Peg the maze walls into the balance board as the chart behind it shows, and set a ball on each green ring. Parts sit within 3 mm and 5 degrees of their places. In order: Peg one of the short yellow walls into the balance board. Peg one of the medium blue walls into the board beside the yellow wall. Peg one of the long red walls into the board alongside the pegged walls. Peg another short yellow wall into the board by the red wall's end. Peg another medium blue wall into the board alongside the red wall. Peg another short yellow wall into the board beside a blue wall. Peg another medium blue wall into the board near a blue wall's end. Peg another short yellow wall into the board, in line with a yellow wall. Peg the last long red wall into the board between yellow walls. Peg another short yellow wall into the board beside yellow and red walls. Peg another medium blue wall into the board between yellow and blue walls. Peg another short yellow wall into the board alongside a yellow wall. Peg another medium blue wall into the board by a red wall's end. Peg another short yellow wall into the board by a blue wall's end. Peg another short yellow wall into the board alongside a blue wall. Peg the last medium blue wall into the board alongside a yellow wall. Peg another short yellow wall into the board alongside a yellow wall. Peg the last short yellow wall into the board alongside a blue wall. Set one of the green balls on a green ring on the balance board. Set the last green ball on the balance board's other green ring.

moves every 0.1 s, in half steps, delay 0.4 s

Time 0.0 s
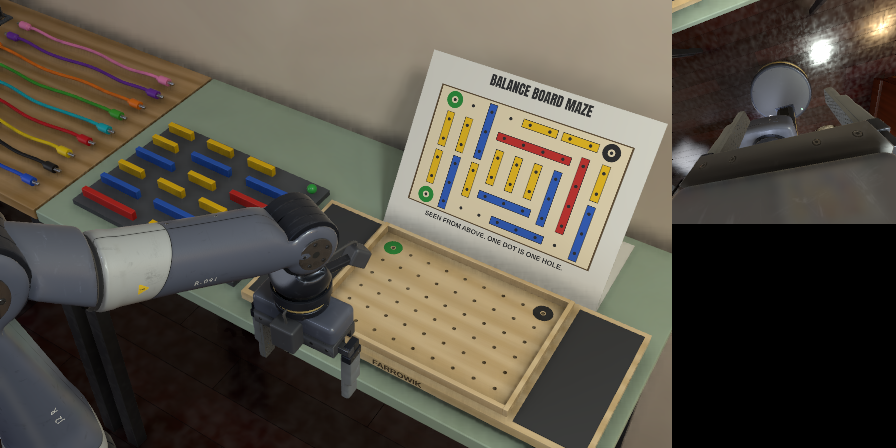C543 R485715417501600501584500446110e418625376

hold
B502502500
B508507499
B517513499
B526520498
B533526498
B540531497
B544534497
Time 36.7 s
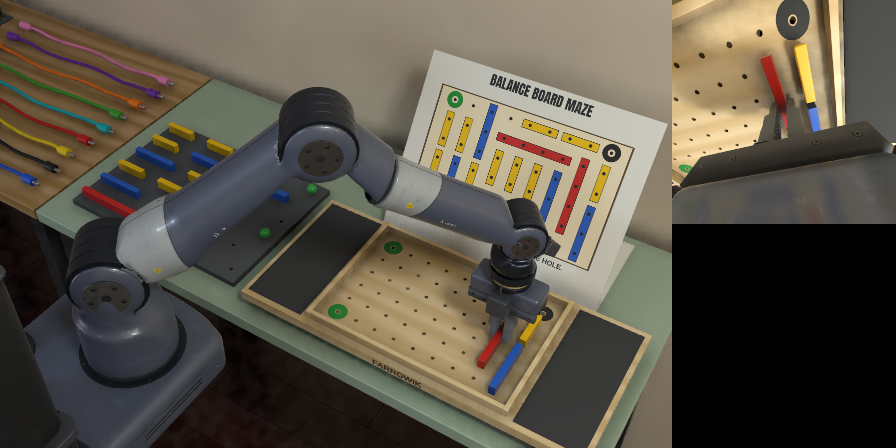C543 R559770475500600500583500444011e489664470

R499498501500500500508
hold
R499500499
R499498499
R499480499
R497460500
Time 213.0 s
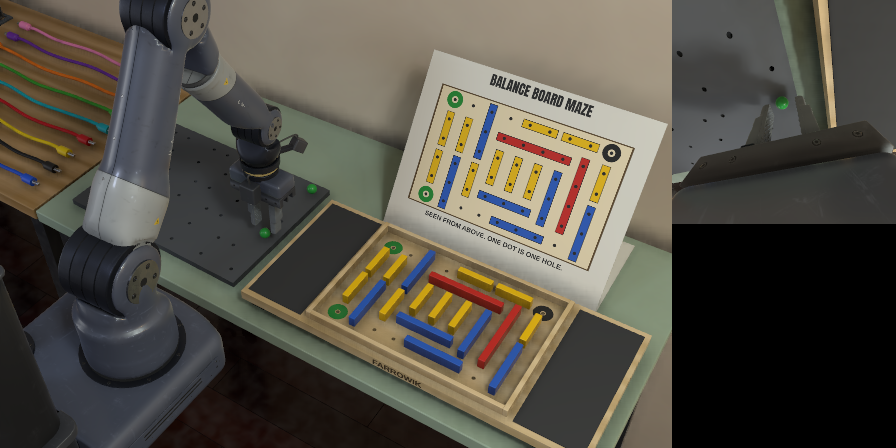C543 R462772545500600500583500444034e440641509

R500498500500500500466
hold
hold
hold
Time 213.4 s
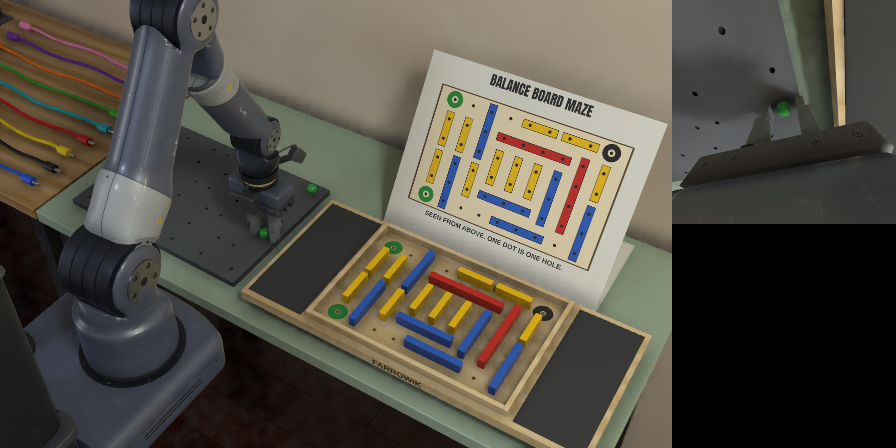C543 R461777545500600500583500444034e442643512

R500496497
R500482497
R501464499
R508454497
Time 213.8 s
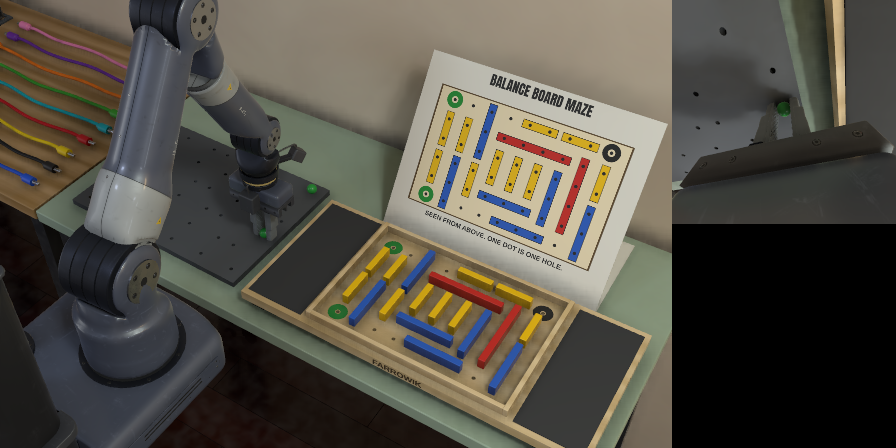C543 R461777545500600500583500444018e442643512

R520448494
R541450487
R561456481
R578472478
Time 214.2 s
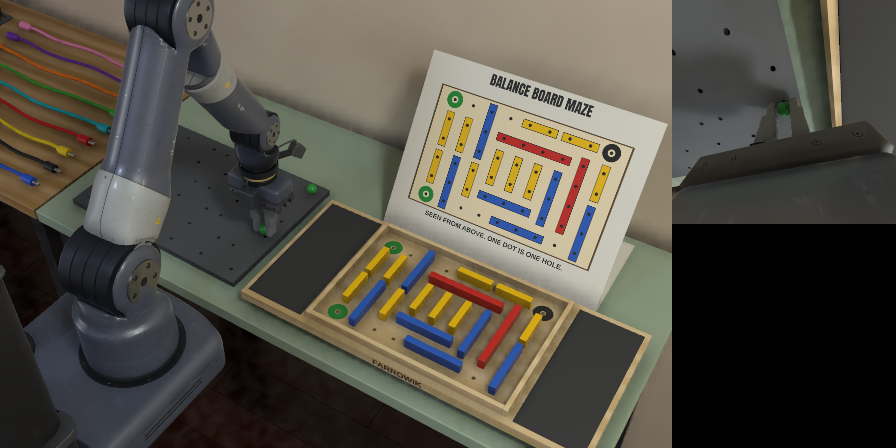C543 R461774545500600500583500444018e440641510

R586488475
R590496474
R592498475
R592500475
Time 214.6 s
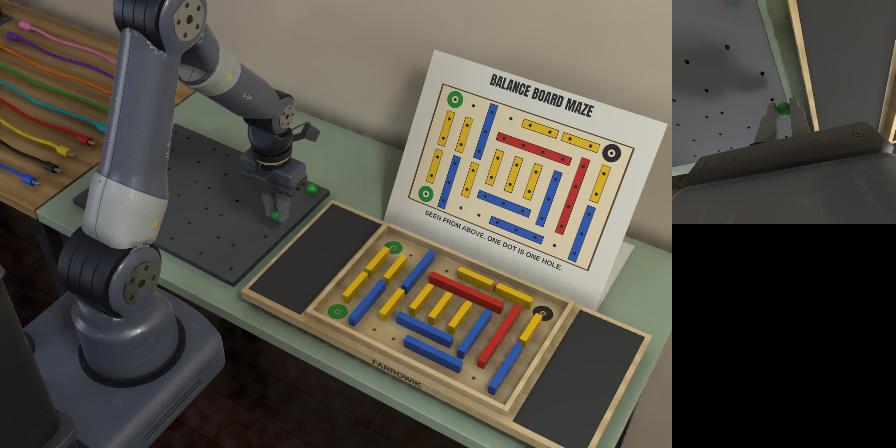C543 R469763542500600500583500444018e440637501

R589500475
R590500474
R588500474
R578502478
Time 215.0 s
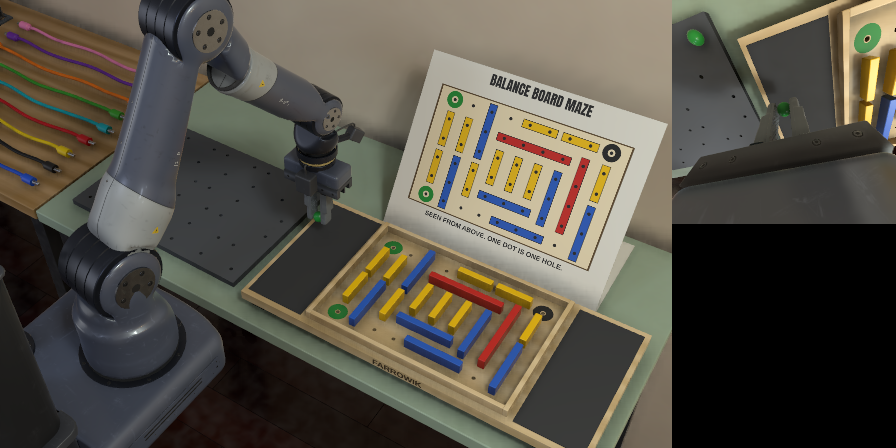C543 R486761538500600500583500444018e449639499

R561506484
R542510488
R527510490
R513506496
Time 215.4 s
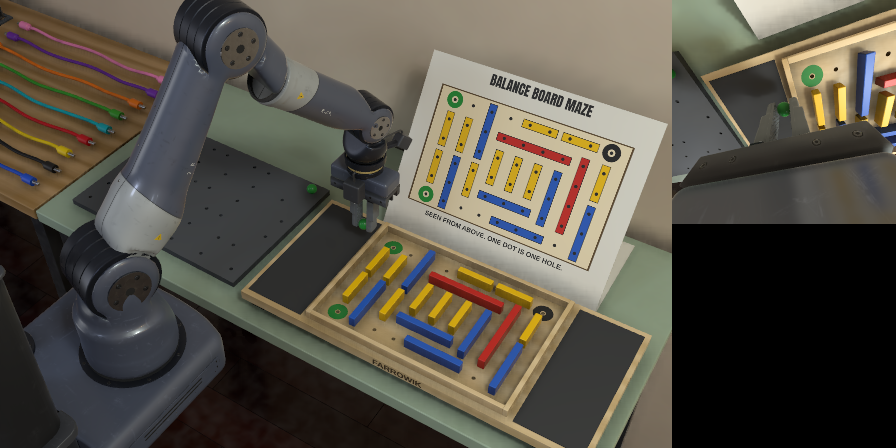C543 R509761532500600500583500444018e460644497

hold
R499498499
hold
hold
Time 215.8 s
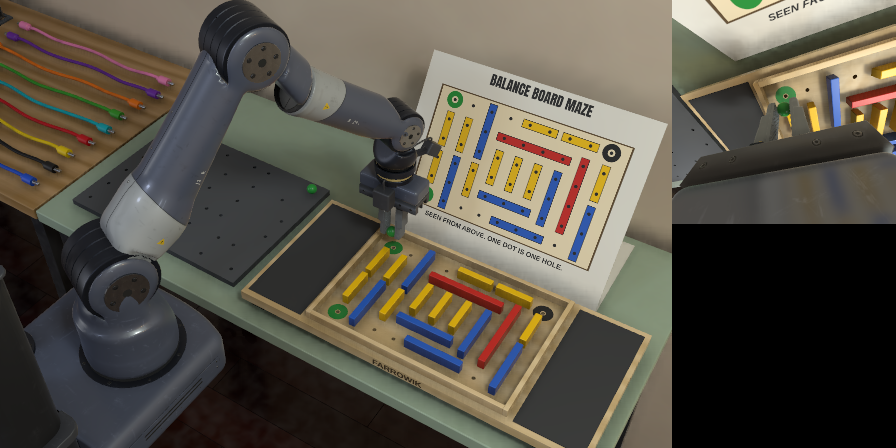C543 R519763529500600500583500444018e466648497

hold
R499514499
R497530497
R497530497
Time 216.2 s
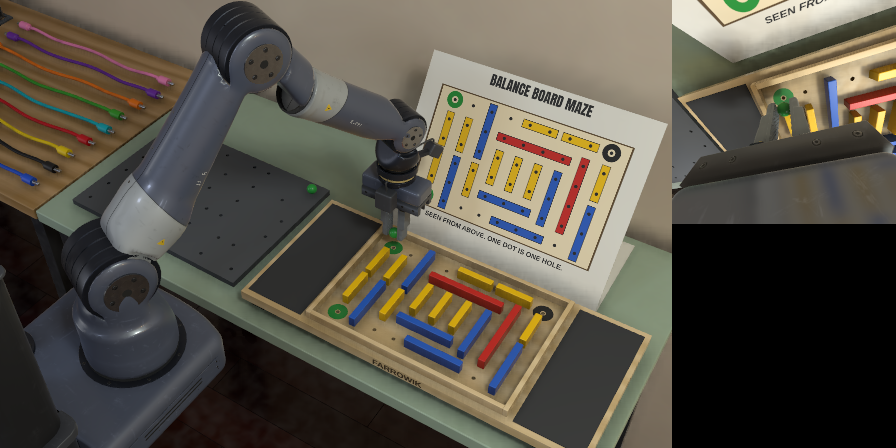C543 R520764529500600500583500444018e466648497

R499522499
R500512500
R499508499
hold
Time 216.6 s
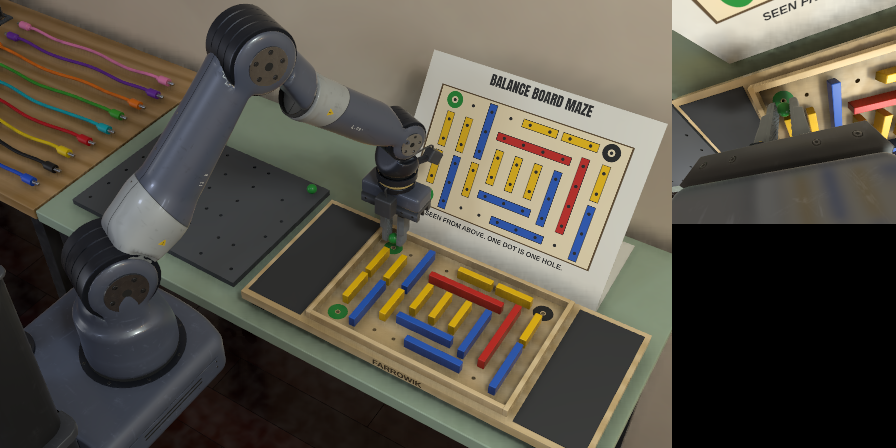C543 R520768529500600499583500444018e468650497

R499500499
hold
hold
R499500499501500501510
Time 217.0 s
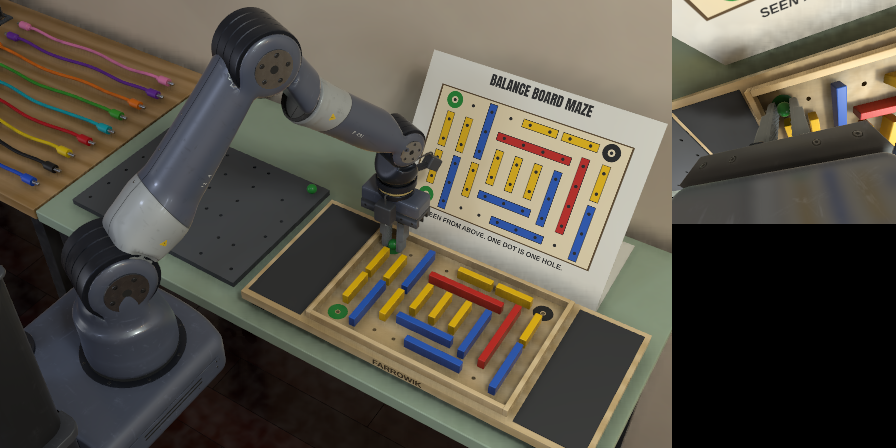C543 R520771529500600500583499444018e469652498

R499500499501500501506
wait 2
R500484500
R500456500
R490448510
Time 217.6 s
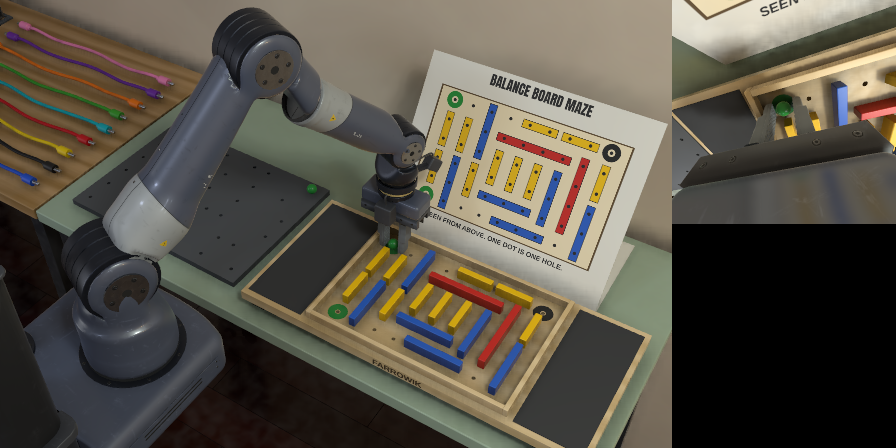C543 R520771529500600500583500444027e469652498

R475464528
R458486548500500500510
R447496563
R442498572
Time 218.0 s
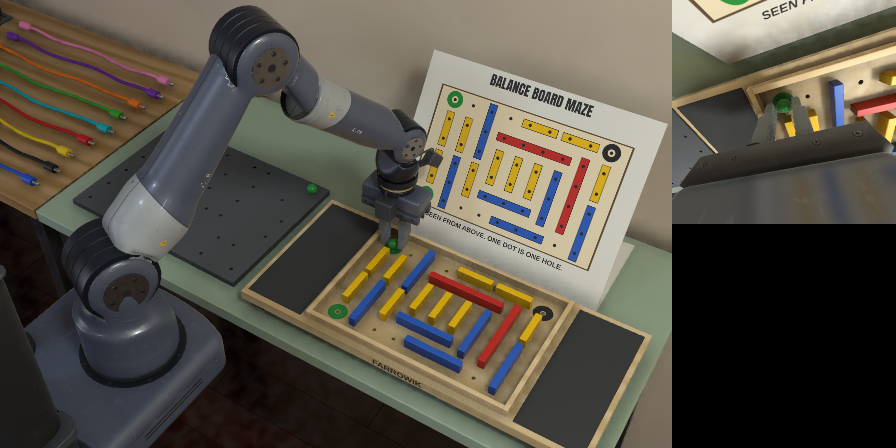C543 R520767529500600500583500444024e468650497

R438498577
R435498580
R435498580500500500500
R435502580
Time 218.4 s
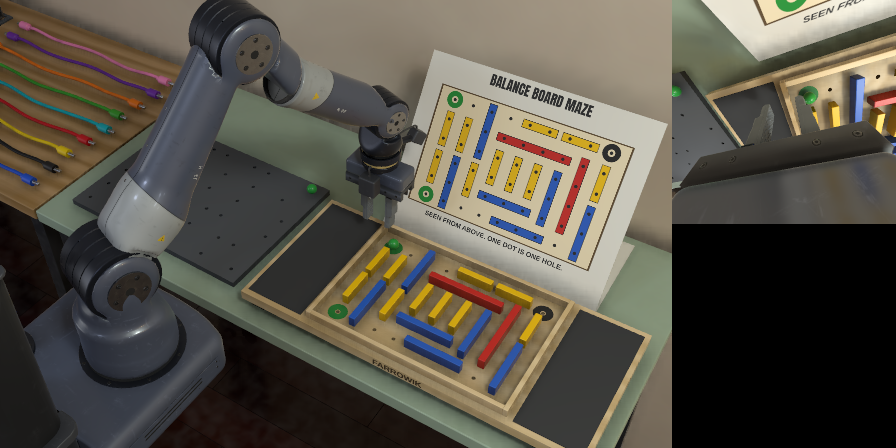C543 R513762537500600500583500444034e462647501

R435506580
R442512570
R452520557
R466528540
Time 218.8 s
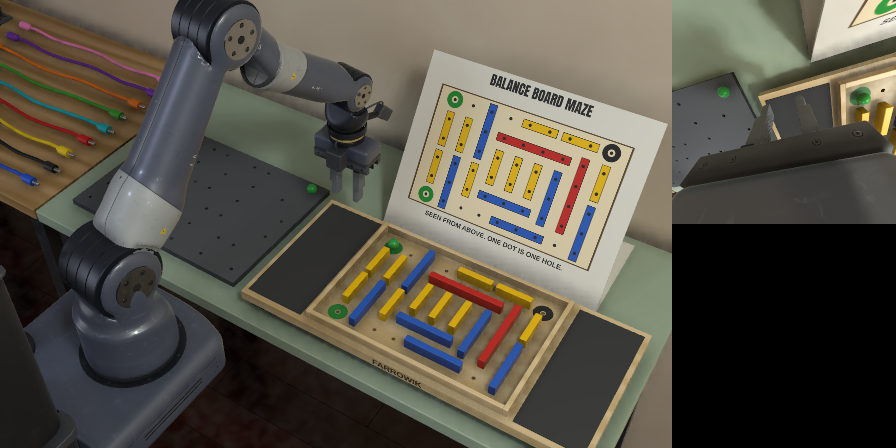C543 R499762554500600500583500444034e455648510

R482528521
R492520509
hold
hold
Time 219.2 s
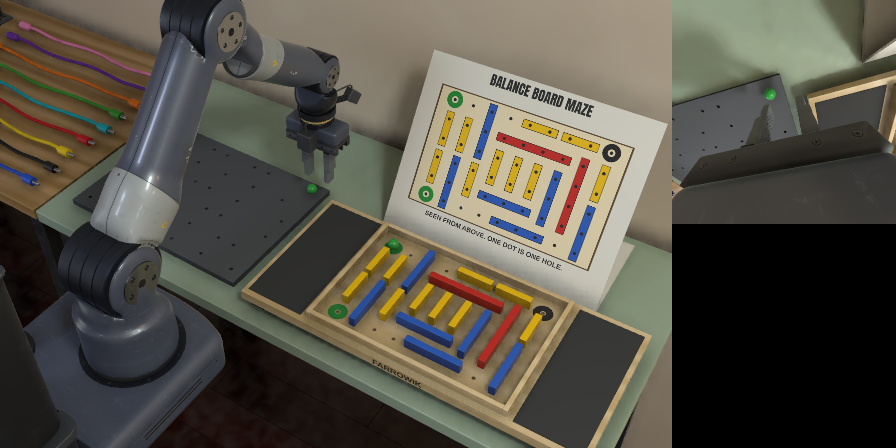C543 R485765572500600500583500444034e450652519

R500498497
hold
R500508497
R500522497
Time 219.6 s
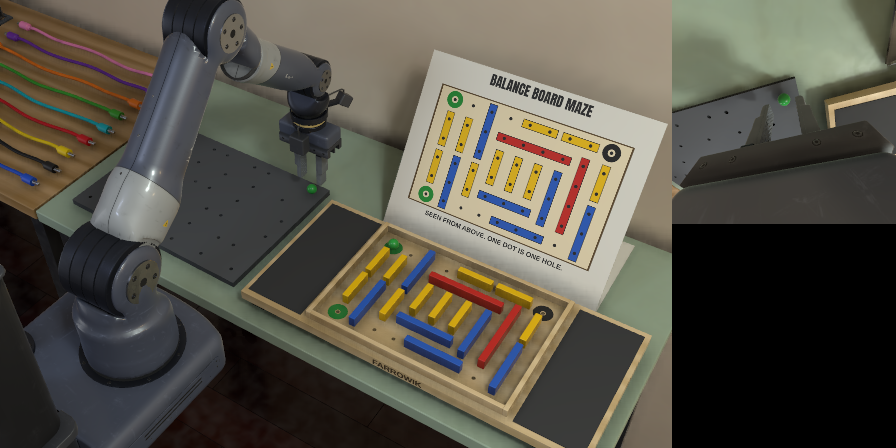C543 R482769576500600500583500444034e450655522

R499532499
R499532499
R499524496
R500510497
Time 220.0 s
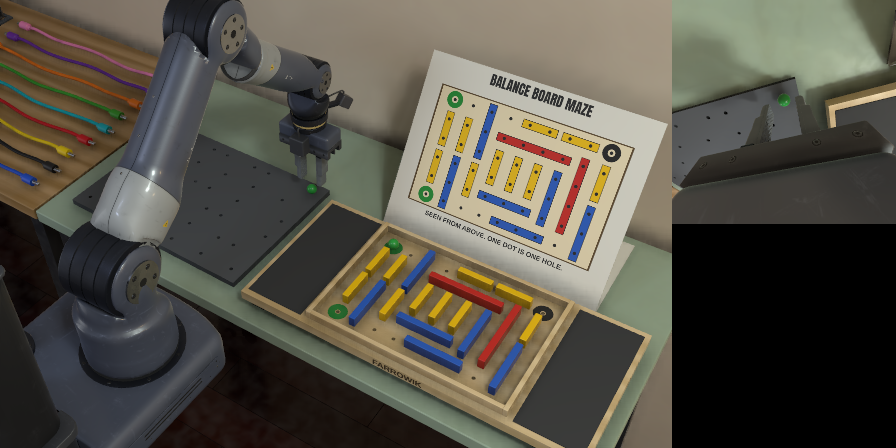C543 R482771576500600500583500444034e450655522

hold
hold
R499498499500500500466
hold
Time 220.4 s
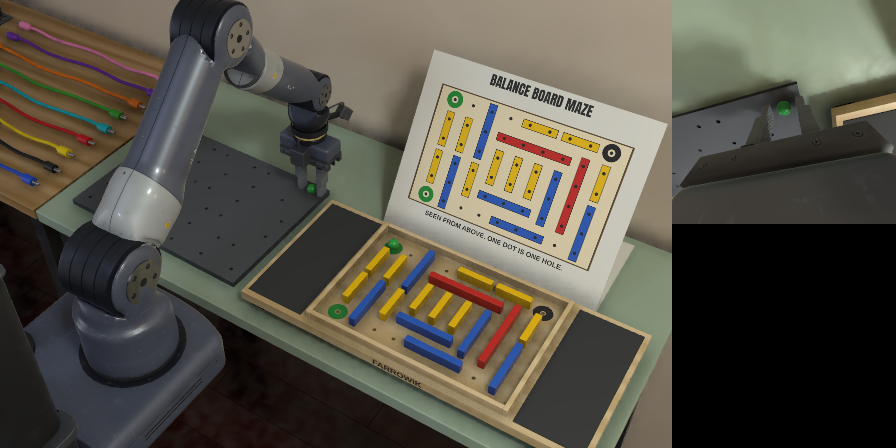C543 R482777576500600500583500444034e451658525

R500498497
hold
hold
hold
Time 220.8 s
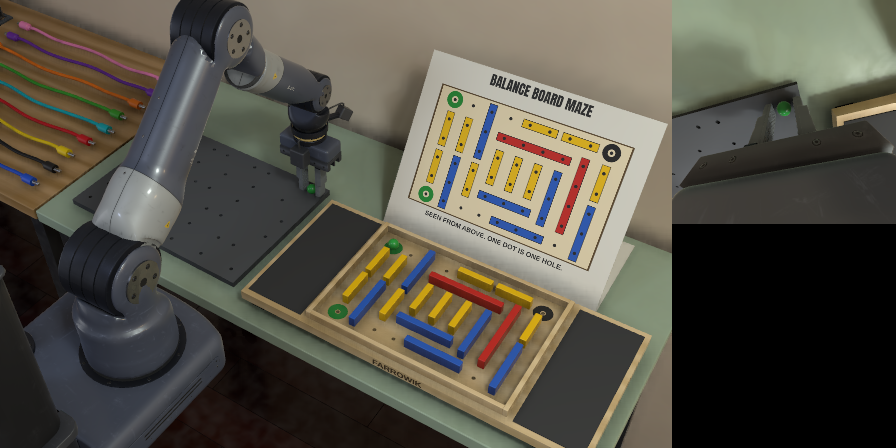C543 R482777576500600500583500444024e451658525

R499490499
R499472499
R501456493
R504446482
R505446458
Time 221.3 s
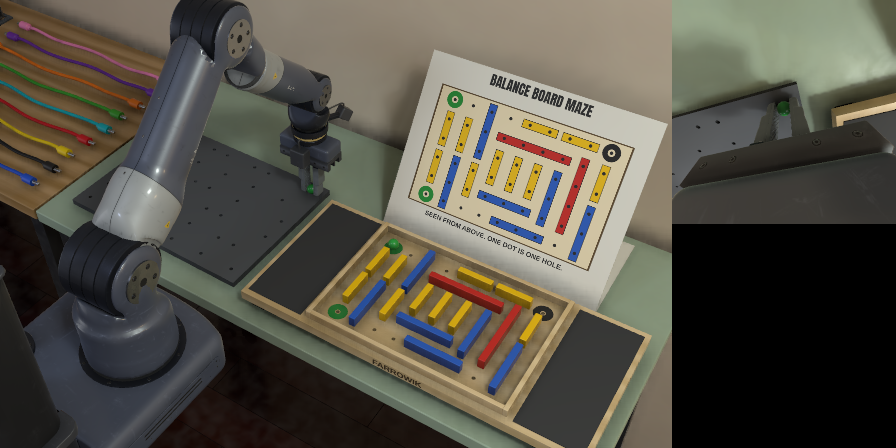C543 R482777576500600500583500444018e451658525

R508452432
R512468411
R516484395
R516496390
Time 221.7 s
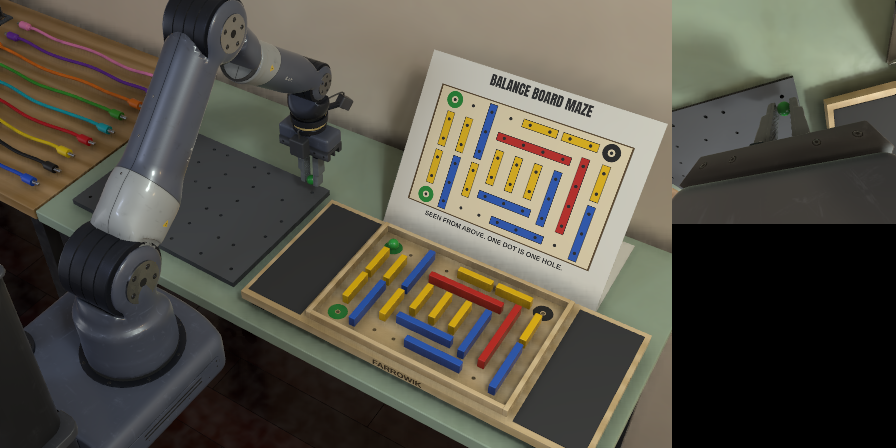C543 R482769574500600500583500444018e449653521

R515498388
R515498388
R516498390
R516500390
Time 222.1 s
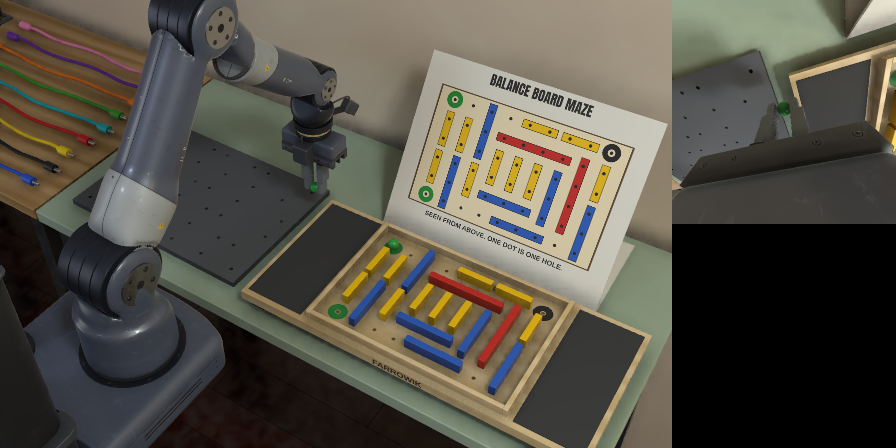C543 R485762556500600500583501444018e448644508

R515500391
R516498390
R516498390
R514500401
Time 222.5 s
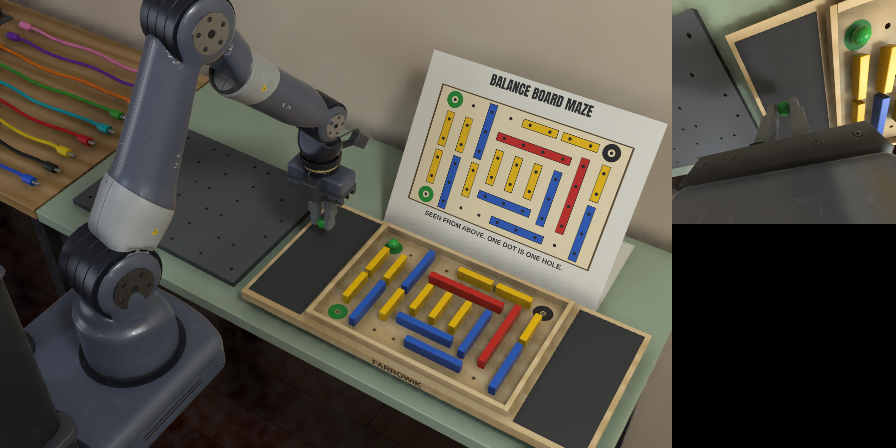C543 R488762534500600500583500444018e449638496

R512504416
R510508436
R507510459500500500500
R503510475
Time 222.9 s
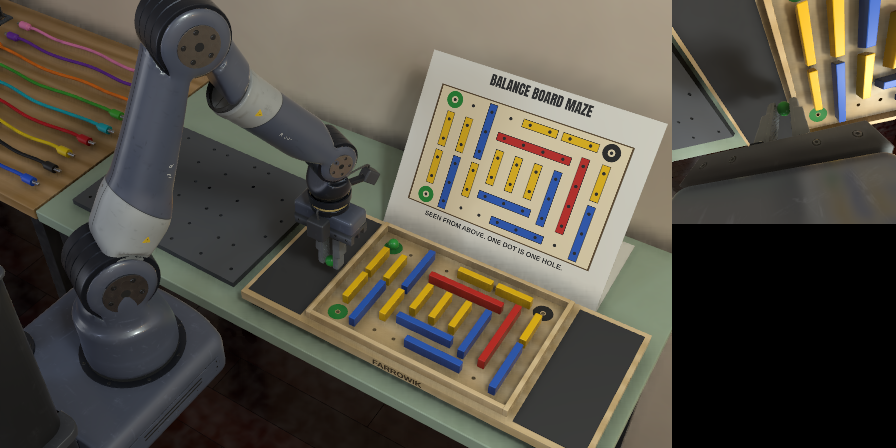C543 R492762507500600500583500444018e449634484

hold
hold
hold
hold
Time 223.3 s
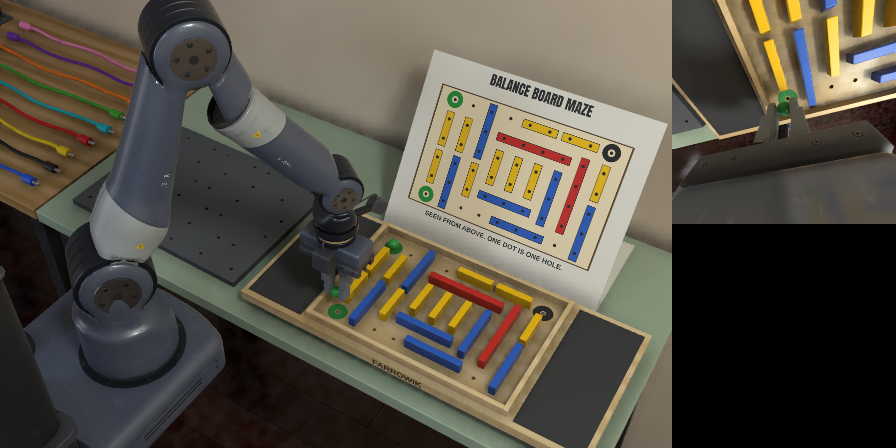C543 R494763493500600500583500444018e451634477

hold
hold
R501500501
hold
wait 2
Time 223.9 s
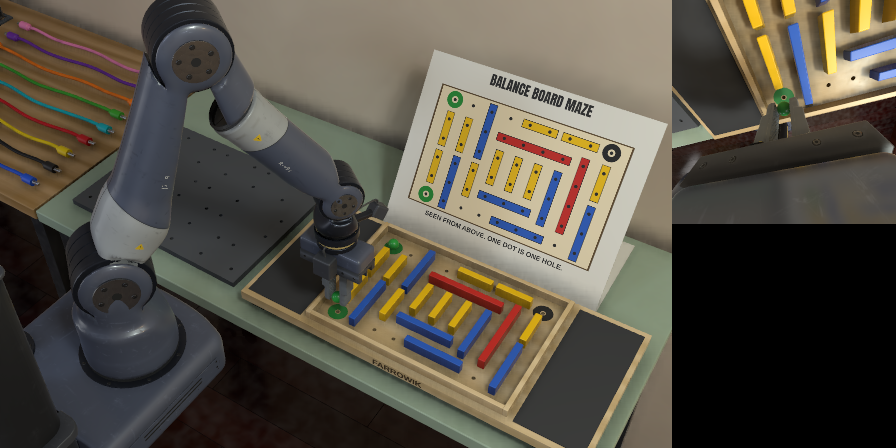C543 R495764491500600500583500444018e452634477

R497514500
R496528499
R499530499
R499522499
R500514500
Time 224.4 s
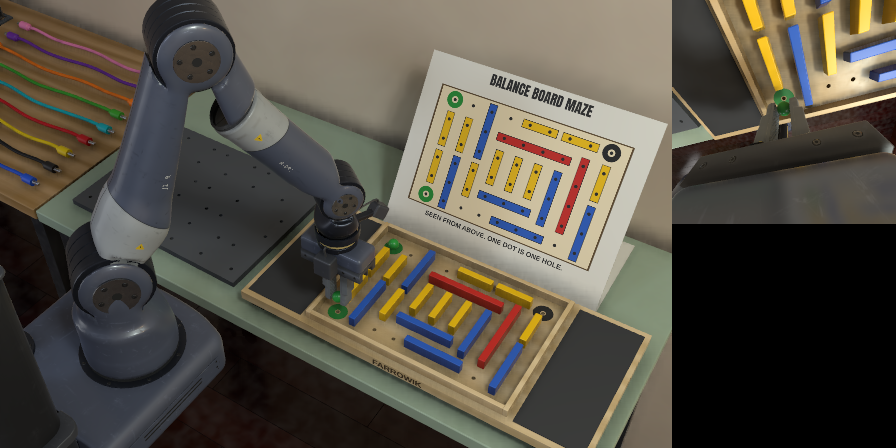C543 R495764492500600500583500444018e452634477

R499508499
R500504500
hold
hold
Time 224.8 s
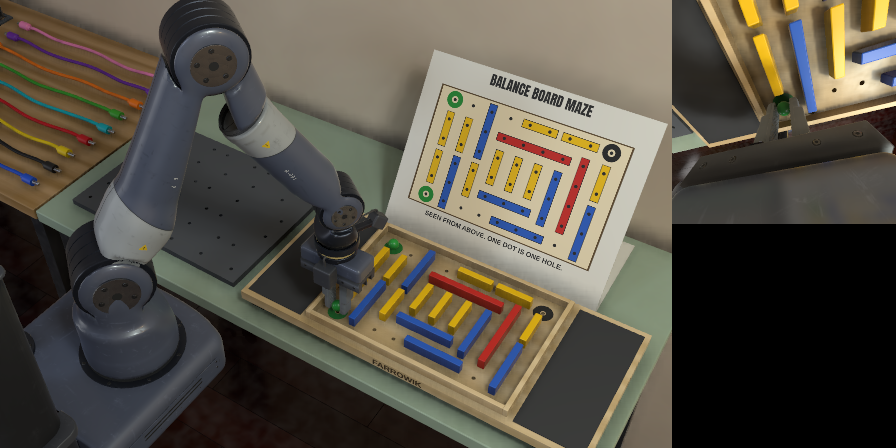C543 R494769492500600500583500444018e457637479

R500500500
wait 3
R500500500500500500510
R500500500500500500506
hold
hold
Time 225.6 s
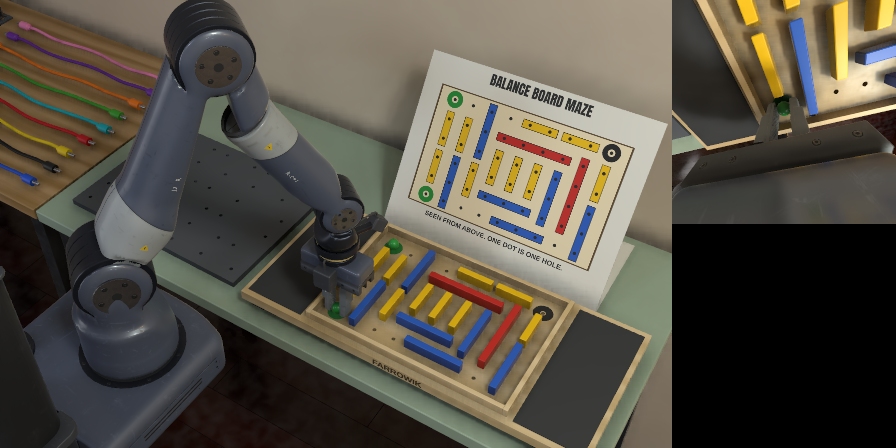C543 R494771492500600500583500444018e458637479

R499488499
R499462499
R500442500
R501434499
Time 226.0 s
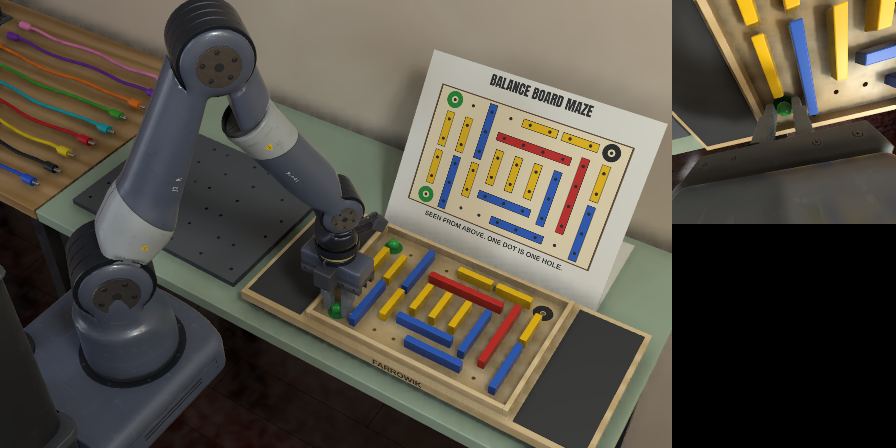C543 R494771492500600500583500444024e458637479

R504430501
R510420504
R518408507
R533408513
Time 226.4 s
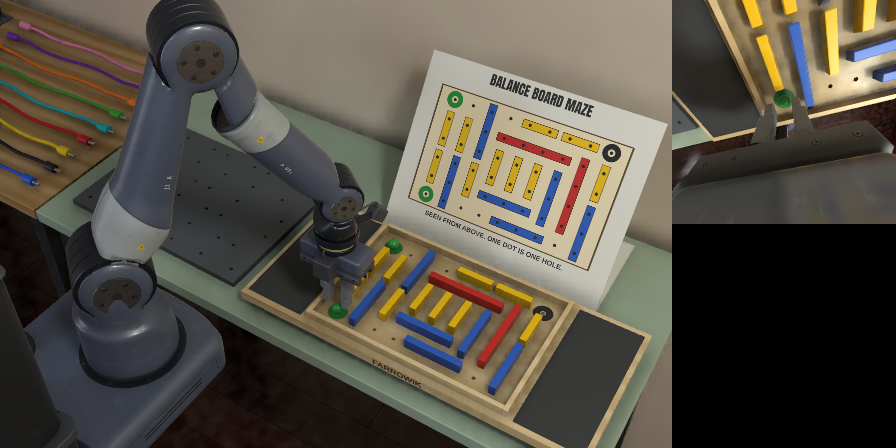C543 R494763492500600500583500444024e451634477

R548424520
R560458522
R558488521
R547500518
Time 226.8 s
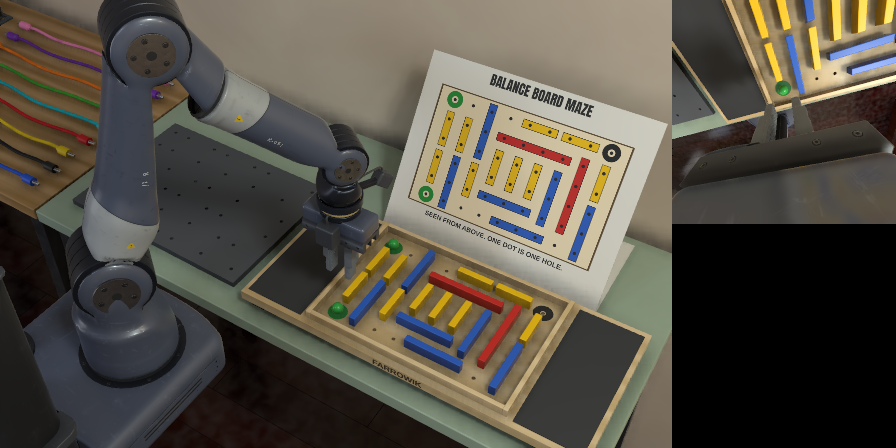C543 R497746492500600500583500444024e439629473

R530502513
hold
hold
hold
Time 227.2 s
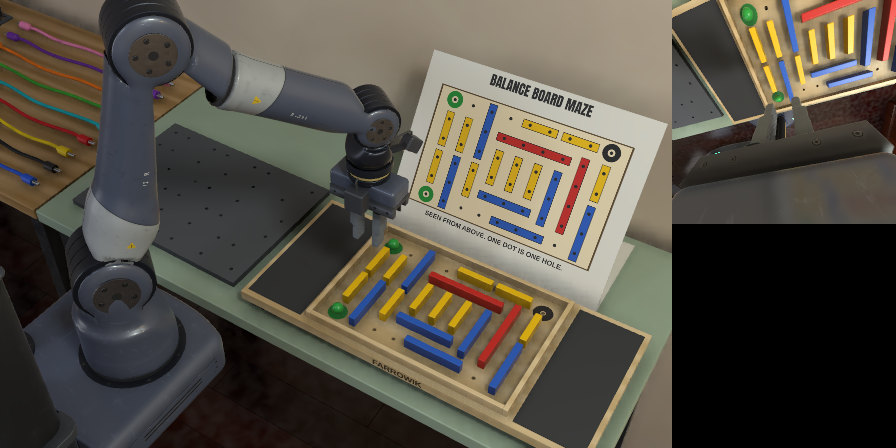C543 R508735497500600500583500444024e442630474

R500500500
hold
hold
hold
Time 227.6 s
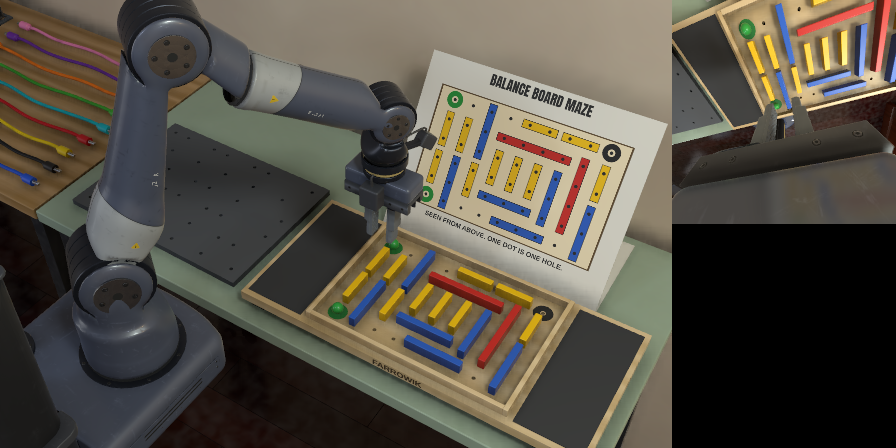C543 R512735499500600500583500444024e445631476

hold
hold
hold
hold
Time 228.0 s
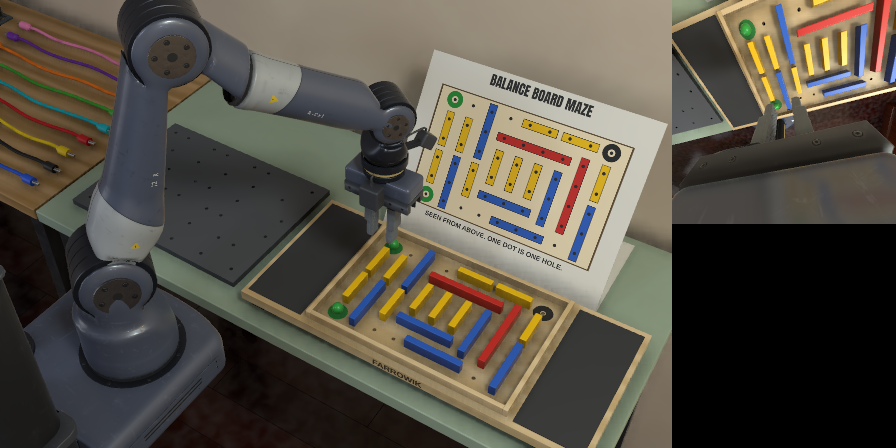C543 R512735499500600500583500444024e445631476

hold
hold
hold
hold
